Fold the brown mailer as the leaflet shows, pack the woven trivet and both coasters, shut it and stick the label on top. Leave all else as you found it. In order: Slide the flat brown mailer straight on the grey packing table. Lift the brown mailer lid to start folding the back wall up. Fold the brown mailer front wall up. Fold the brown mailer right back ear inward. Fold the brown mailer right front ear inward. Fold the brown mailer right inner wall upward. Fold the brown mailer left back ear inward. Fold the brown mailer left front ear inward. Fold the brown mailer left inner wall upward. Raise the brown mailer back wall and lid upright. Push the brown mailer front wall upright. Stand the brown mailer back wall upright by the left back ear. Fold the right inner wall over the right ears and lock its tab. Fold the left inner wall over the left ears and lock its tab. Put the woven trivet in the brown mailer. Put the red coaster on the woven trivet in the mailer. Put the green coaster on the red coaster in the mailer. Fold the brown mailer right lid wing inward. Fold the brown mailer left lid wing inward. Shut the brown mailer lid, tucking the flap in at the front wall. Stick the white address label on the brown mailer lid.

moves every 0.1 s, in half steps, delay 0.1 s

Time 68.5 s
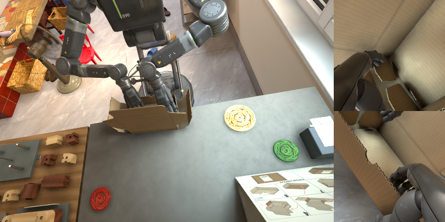C560 R431692364505599490545489411063t515509624i521585625m503589625r488580622l473582609e341648411 L472676356535591520496480598096t515524616i521382616m504382618r484377612l472387596e525602398

L501534513484500500500r506511505
L503534510482500501500r507512506
L501530506485500502500r508514507
L502526503488500502500r508515507
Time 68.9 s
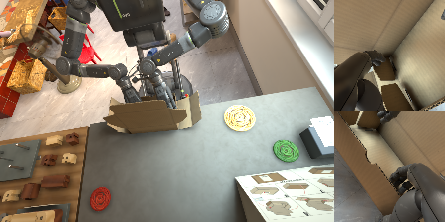C560 R431692364505599490545489411062t515509624i521585625m503588625r488580622l473582609e341648411 L472680357537593505495496600096t515524616i521382616m504382618r484376611l472387596e525606398

L501522502492500502500t501500500r508516507
Rt500496500i500504500m501501500r500510500l500510499 L501518502498500501500r508517507
Rt500495500i500505500l500509500
Lr506516506
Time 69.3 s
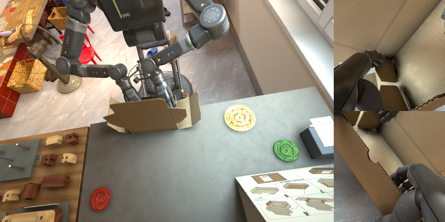C560 R430692364505599490545489411064t515508624i521586625m503589625r488584622l472587609e341648411 L472681357537593497495506600096t514524616i521382616m504382618r488379614l472386595e525607398

R499510503i501505500m501500501 Lr505516506
Rl500501500 Lt503500500
R501500497500500500500i501504500 L501500497500500500500r505516505
Ri500500501
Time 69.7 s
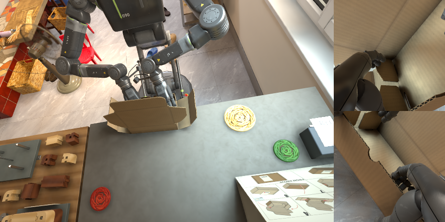C560 R430692364505599490545489411071t515504624i522591625m504590625r488590622l472592608e340648412 L472681357537593496495506600096t514524616i521382616m504382618r489380614l472386595e525607398

Ri499499500 Lr503513504
Ri499498500 L501506502t502500501r502508502
Rm500501501 Lr501506502
Lr501505502
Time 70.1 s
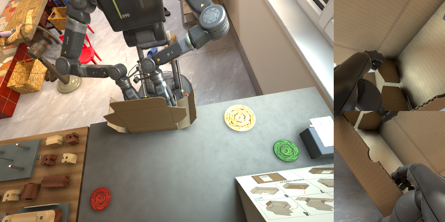C560 R430692364505599490545488411070t515504624i521590625m504588625r488590622l472591608e340648412 L472681356537593495495508600096t515524616i521382616m504382618r491387617l472386595e525607398

L500514504508500502500r500504501
Rm500502501 L502524508514500504500r500503501
L502528508515500503500r500502501
Lr501502502
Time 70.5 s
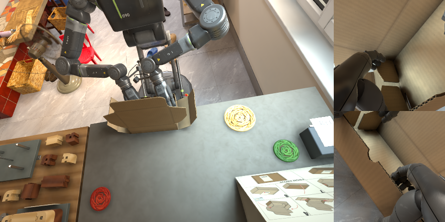C560 R430692364505599490545488411070t515504624i521590625m504589626r488590622l472591608e340648412 L472681357536593496496506600096t516524617i521382616m504382618r488384615l472386595e525607398

Rm500501500 Lt501500499
L507524500t500500499r503504503
Rm500500499 Lt499500499
R502498496 Lt500501500
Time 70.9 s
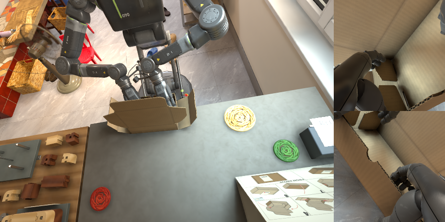C560 R430692364505599490545489411071t515504624i521590625m504590626r488590622l472591608e340648412 L471682358537593496496506600096t516524616i521382616m504382618r486382614l472386595e525608398

R502484496504500502500 Lr504505503
R502466496m500499500 Lt501500500
R502448499503500501500
R501434502 Lr505506503
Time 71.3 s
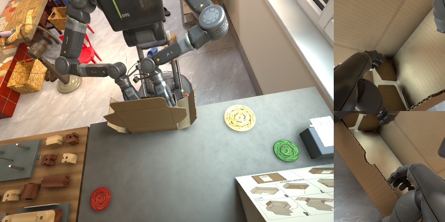C560 R430688364504600491545490411071t515504624i521590625m504590625r488590622l472591608e340646410 L471682358537593496496506600096t515525616i521382616m504382618r486381614l472386595e525608398

R500414504499500498500
R494404506496494498500t500502500r500498500l500498501e485458478
R479412503496482498500t500511500i500495500m500497500
R464428498496470498500t500503500i500497500 Lr506506503
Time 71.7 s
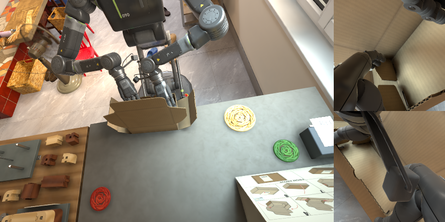C560 R429671366506599490547488412070t515505624i521590625m504590625r488589622l472591609e337638406 L471682358537593496496506600096t515524616i521382616m504382618r486381614l472386595e525608398

R455446494496464498500t500512500i500494500m500496500
R452456493498462497500t500496500i500501500m500499500 Lt500500501r506506504
R451462491498462497500i500501500
R453462490498462497500
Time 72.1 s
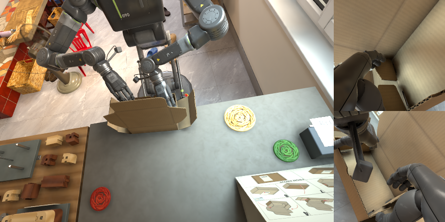C560 R420660365510599489567485427059t515512624i521585625m504586625r488588622l472589609e323627412 L471682358537593496495506600096t515525616i521382616m504382618r487381614l472386595e525608398

R452464488498462497500
R452466488498462497500 Lt501499500r506507503
R449476488497462495500 Lt500499500
R445488485497462495500 L508522498514500504500t501499500
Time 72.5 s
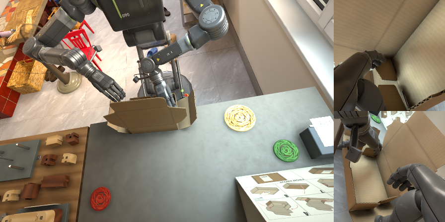C560 R410652364515598490583482447064t515507624i521587625m504587625r488588622l472589609e314618419 L471682358537593496495506600096t515525616i521382616m504382618r487381615l472386595e525608398

R440504484499462494500
R436514481499460494500 Lr506507502
R435522479498460492500
R435522479498462492500
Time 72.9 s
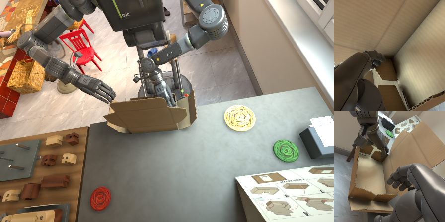C560 R397653361522597493593477471065t515507624i521587625m504587625r488588622l472589609e311617424 L471682357537593496495506600096t515524616i521382616m504382618r487381614l472386595e525608398

R436522481498462492500
R444520483499466494500
R457516485500474496500 Lr506507504
R472510488501482497500
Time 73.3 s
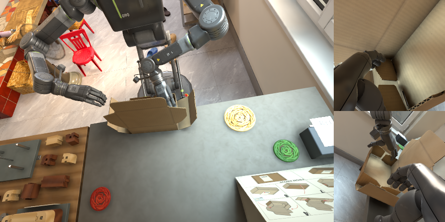C560 R385657358529596498596471494065t515507624i521587625m504587625r488588622l472589609e312620424 L471682357537593496495506600096t515524616i521382616m504382618r487381614l472386595e525608398

R489506493
hold
hold
R502500496 Lt501501499
hold
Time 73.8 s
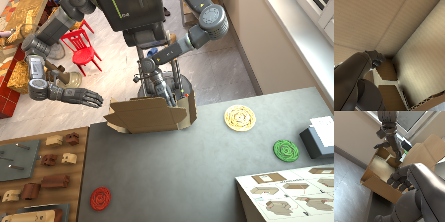C560 R382658358530596500596470499065t515507624i521587625m504587625r488588622l472589609e313620423 L471682357537593496495506600096t516524616i521382616m504382618r488381614l472386595e525608398

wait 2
R505502493 Lt499501500i500499500r505506503
Lt499496502i500501500m500501500r501507504l500503502
Lt499494503i500502501r500506504
Lr500505504
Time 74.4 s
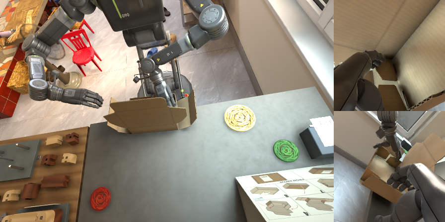C560 R383658357530596500596470499065t515507624i521587625m504587625r488588622l472589609e313621422 L471682357537593496495506600096t515524616i521383616m504382618r487381614l473388597e525608398

R502500496 Lt501495503m500501501
Ll499498499
Lr503508504
Lt501497501i500501501m500501501l499499499
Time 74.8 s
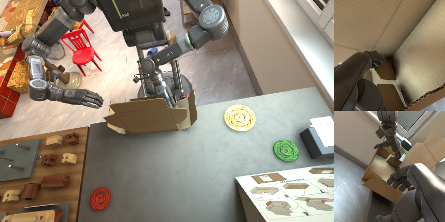C560 R383658357529596500596471499065t515507624i521587625m504587625r488588622l472589609e313621422 L471682357537593496496505600096t514520618i521384617m504383619r484378614l473391599e525608398

R507514496499500498500e500500500 Lt501498501r503510505
R511532496 Lt501500501
R519552496500500496500 Lt501501500
R526562497500500493500 Li500499500
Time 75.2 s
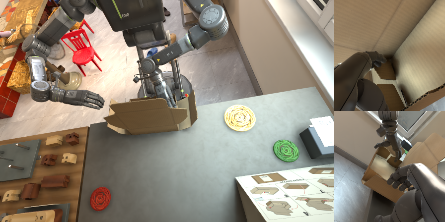C560 R384662357530595499595470499065t515507624i521587625m504587625r488588622l472589609e314622422 L471682357537593496496505600096t514520618i521385618m504384619r484378614l472391598e525608398

R540544498 Lt501500499
R554516497501502497500
R564490500 Lt501501500
R566480499
